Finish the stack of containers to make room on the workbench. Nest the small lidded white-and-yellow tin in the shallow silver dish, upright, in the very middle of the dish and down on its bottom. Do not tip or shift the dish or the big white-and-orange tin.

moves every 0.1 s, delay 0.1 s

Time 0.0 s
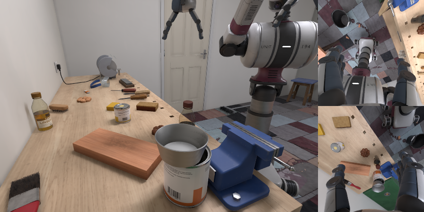C521 R525495434500600500598500479126t500425645i523574647m500574647r477574647e604439446 L624486409500600500402500521126t500576645i523426647m500426647r477426647e700450411

hold
Ri500503499r500503499
Ri500511495r500511495
R500500500i500517491r500517491
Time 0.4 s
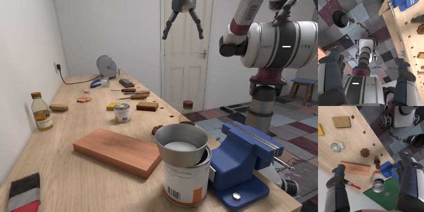C521 R525495434500600500598500479126t500425645i523577645m500574647r477577645e604439446 L624486409500600500402500521126t500576645i523426647m500426647r477426647e700450411

Ri500521487r500521487
Ri500517489r500517489
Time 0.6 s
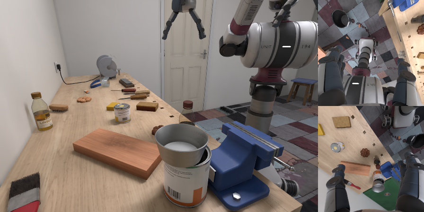C521 R525495434500600500598500479126t500425645i523589639m500574647r477589639e604439446 L624486409500600500402500521126t500576645i523426647m500426647r477426647e700450411

Ri500511492r500511492
Ri500507494r500507494
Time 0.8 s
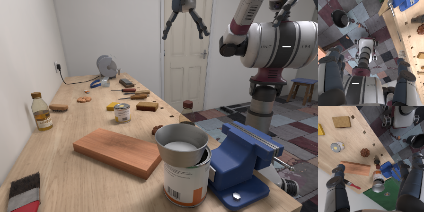C521 R525495434500600500598500479126t500424645i523599633m500574647r477599633e604439446 L624486409500600500402500521126t500576645i523426647m500426647r477426647e700450411

hold
Rt500501500m500499500
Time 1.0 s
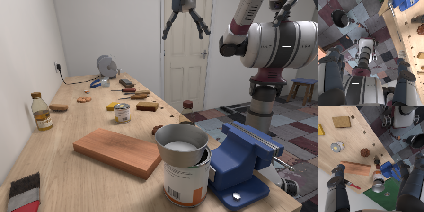C521 R525495434500600500598500479126t500424645i523601630m500574647r477601630e604439446 L624486409500600500402500521126t500576645i523426647m500426647r477426647e700450411

R497504501501498501500t500509500m500491500
R491510501502494502500t500512500m500488500
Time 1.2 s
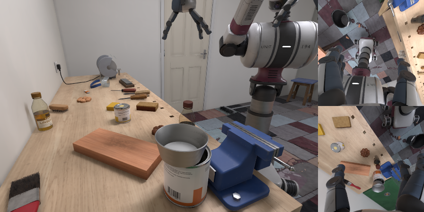C521 R525495434499600500598501480126t500427645i523602629m500571647r477602629e604439445 L624486409500600500402500521126t500576645i523426647m500426647r477426647e700450411

R482520502505487503500t500511500m500489500
R473529504508480505500t500509499m500491499
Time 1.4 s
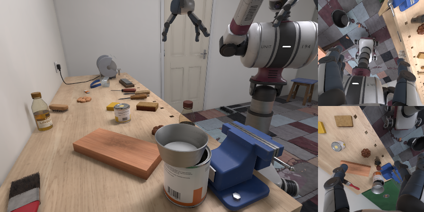C521 R522499434497600503599503488109t500435645i523602629m500562647r477602629e602440444 L624486409500600500402500521126t500576645i523426647m500426647r477426647e700450411

R467536505509475508500t500507499m500496499
R464539506510472509500t500504500m500501500
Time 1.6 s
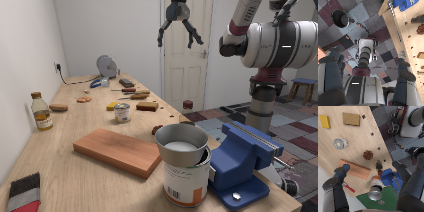C521 R514506435491599509599508507100t500439645i523602629m500557647r477602629e598442442 L624486409500600500402500521126t500576645i523426647m500426647r477426647e700450411

R464540506511470509500t500505501i500498502m500486501r500498502
R463540506512469510500t500499500i500501500m500498500r500501500
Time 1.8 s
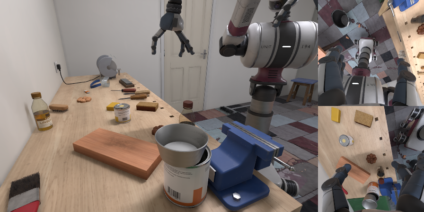C521 R506515437483597514595513529098t500441645i523602629m500557647r477602629e594444440 L624486409500600500402500521126t500576645i523426647m500426647r477426647e700450411

R462541506512469510500t500503501i500500501m500492501r500500501e485518485
R463541506512469510500t500500499i500501500m500505499r500501500e485523482
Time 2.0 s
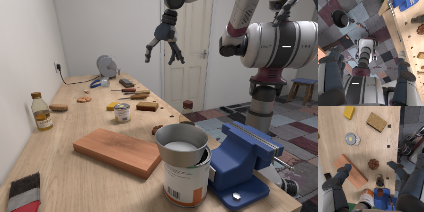C521 R498524438472595517585515551093t500441646i523603629m500552647r477603629e591448437 L624486409500600500402500521126t500576645i523426647m500426647r477426647e700450411

R463541507511469510500e483520485
R463540507511469510500t500500499e478514493
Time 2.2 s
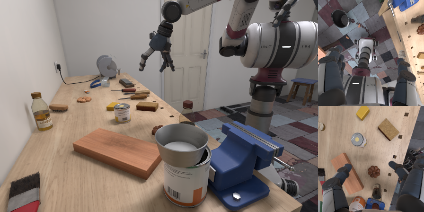C521 R490532439462591517570515570094t500442645i523602630m500554647r477602630e587452434 L624486409500600500402500521126t500576645i523426647m500426647r477426647e700450411

R463540508511469510500e472512498
R463542508512469510500e464507506
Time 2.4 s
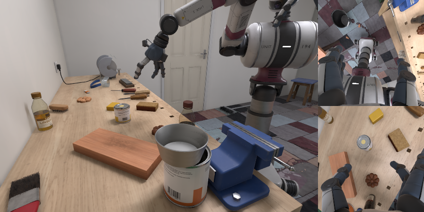C521 R482541441453587515551513585096t500442645i523602629m500556646r477602629e581455433 L624486409500600500402500521126t500576645i523426647m500426647r477426647e700450411

R463541508511471510500e454502516
R463541507510472509500e447502525
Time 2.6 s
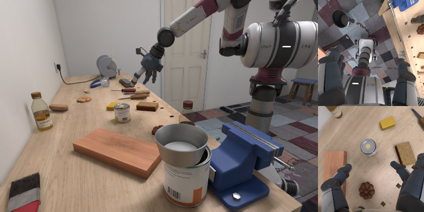C521 R474550442444582511531508595096t500442645i523602629m500556646r477602629e571456436 L624486409500600500402500521126t500576645i523426647m500426647r477426647e700450411

R467537507508477507500
R472531506506483505500
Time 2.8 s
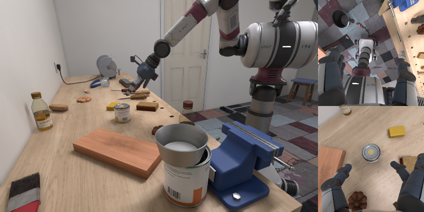C521 R466558444439579506513502599096t500442645i523602629m500556646r477602629e560457441 L624486409500600500402500521126t500576645i523426647m500426647r477426647e700450411

R479522503503490504500
R487513502
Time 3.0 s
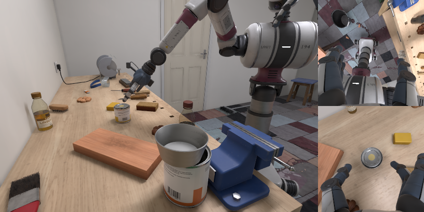C521 R461563444436577503505500600096t500442645i523602629m500556646r477602629e553460444 L624486409500600500402500521126t500576645i523426647m500426647r477426647e700450411

R494506501
R498502501
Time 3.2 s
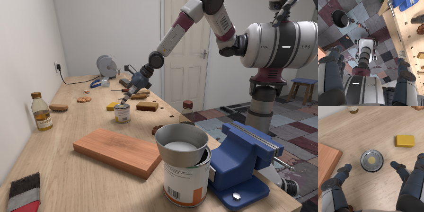C521 R460564445436576503504500600096t500442645i523602629m500556646r477602629e551461445 L624486409500600500402500521126t500576645i523426647m500426647r477426647e700450411

hold
hold
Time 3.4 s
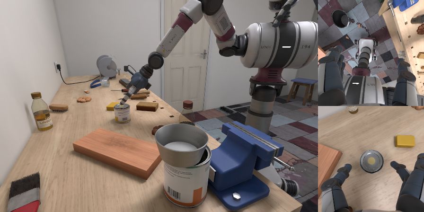C521 R460564445436576503504500600096t500442645i523602629m500556646r477602629e551461446 L624486409500600500402500521126t500576645i523426647m500426647r477426647e700450411

R500501500
R498505500
R496510501
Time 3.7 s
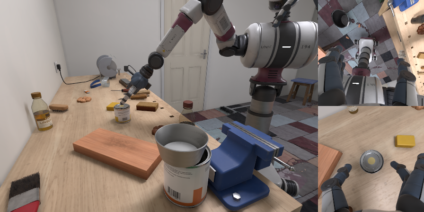C521 R460565445436576503504500600096t500442645i523602629m500556646r477602629e550462446 L624486409500600500402500521126t500576645i523426647m500426647r477426647e700450411

R493518502
R491524502500499499500
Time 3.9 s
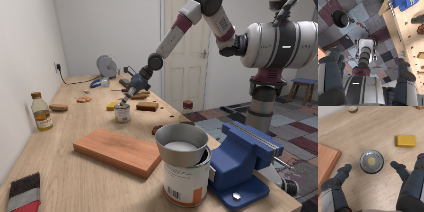C521 R459567445436576503504500600096t500442645i523602629m500556646r477602629e548464446 L624486409500600500402500521126t500576645i523426647m500426647r477426647e700450411

R491523501
R493520500500500500500
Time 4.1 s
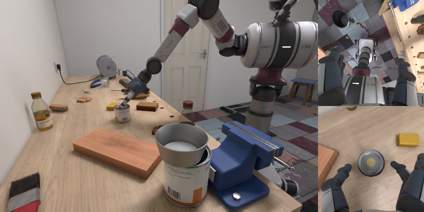C521 R456573446436577503504500600096t500442645i523602629m500556646r477602629e544468446 L624486409500600500402500521126t500576645i523426647m500426647r477426647e700450411

R495514500
R497508500e492506504
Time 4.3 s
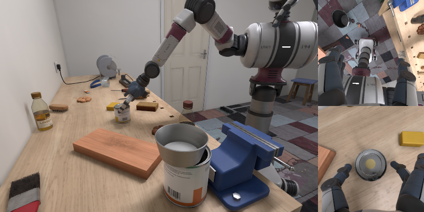C521 R455577445436577503504500600096t500442645i523602629m500556646r477602629e543471446 L624486409500600500402500521126t500576645i523426647m500426647r477426647e700450411

Re495500505
hold
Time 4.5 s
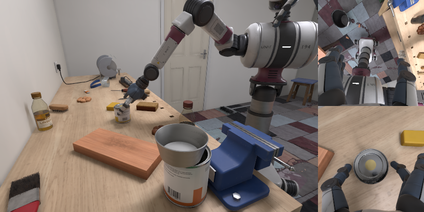C521 R455578445436577503504500600096t500442645i523602629m500556646r477602629e541471447 L624486409500600500402500521126t500576645i523426647m500426647r477426647e700450411

R500500500
hold
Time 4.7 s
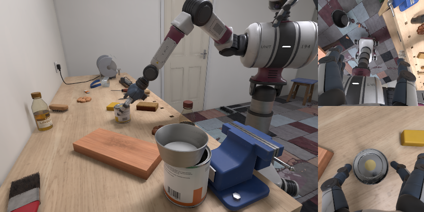C521 R455578446436577503504500600096t500442645i523602629m500556646r477602629e541471447 L624486409500600500402500521126t500576645i523426647m500426647r477426647e700450411

Rt500506500m500495500
Rt500514500m500487500
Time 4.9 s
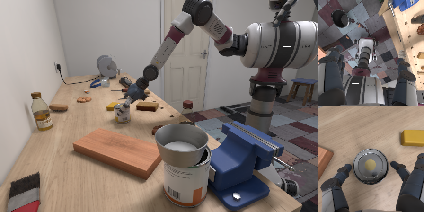C521 R454578445436577503504500600096t500442645i523602629m500556646r477602629e541471447 L624486409500600500402500521126t500576645i523426647m500426647r477426647e700450411

Rm500487500
Rt500509500m500489500
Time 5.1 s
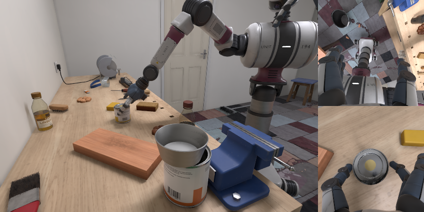C521 R454578446436577503504500600081t500450645i523602629m500548646r477602629e541471447 L624486409500600500402500521126t500576645i523426647m500426647r477426647e700450411

Rt500493500m500499500
Rt500505500i500498502m500481498r500498502
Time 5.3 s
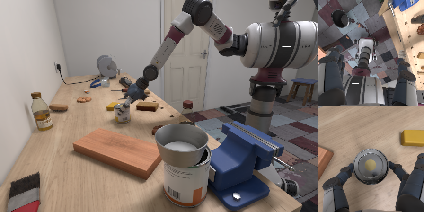C521 R454578445436577503504500600076t500452645i523602629m500546646r477602629e541471447 L624486409500600500402500521126t500576645i523426647m500426647r477426647e700450411

Rt500519499i500494505m500463492r500494505
Rt500532495m500451484
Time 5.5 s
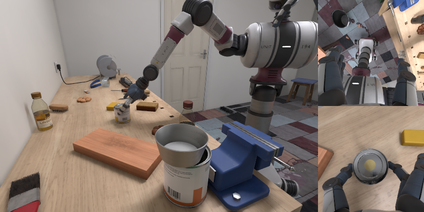C521 R454578446436577503504500600074t500449645i523602630m500541646r477602630e541471447 L624486409500600500402500521126t500576645i523426647m500426647r477426647e700450411

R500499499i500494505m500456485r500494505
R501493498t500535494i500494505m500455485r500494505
